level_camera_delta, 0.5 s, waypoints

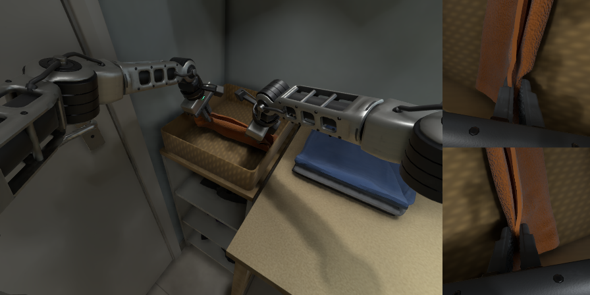R 108 394 501, -3 87 50, 50 -42 76, 10. L -44 396 602, 29 91 31, -49 42 -77, 8. Base. Head 18 42. Camera 471, 0 67 74, 100 0 0

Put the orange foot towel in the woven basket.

R487511479491500506496 L486511480491500506497 B500500500 E501500
